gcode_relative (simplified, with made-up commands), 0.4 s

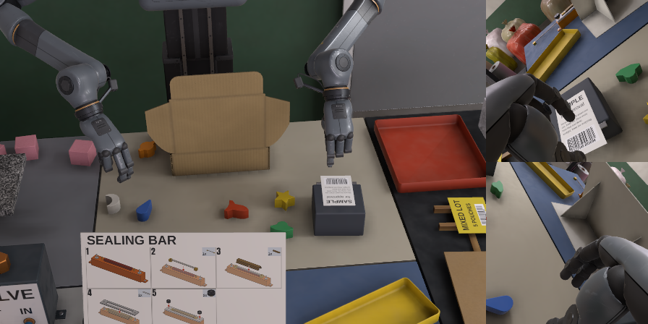R 503 -207 180, -1 -1 -100, 83 55 -1, 52, tips 17 12 124, 27 80 125, 6 81 125, -13 40 67. L 462 312 145, -1 0 -100, -100 -2 1, 23, tips 17 -19 123, 26 -73 125, 6 -43 74, -13 -40 66. Base. Camera 1890 3 1256, -79 5 -61, 8 100 -2

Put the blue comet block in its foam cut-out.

T1 G91 G1 X-10.4 Y21.6 Z-50.6 A0.0 B-0.2 C16.4 S23.7
T1 M100 (thumb) 0.3 16.2 -2.4
T1 M100 (index) -0.6 -11.0 -0.8
T1 M100 (middle) 0.0 -9.6 -1.1
T1 M100 (ring) -0.2 -0.2 -1.2
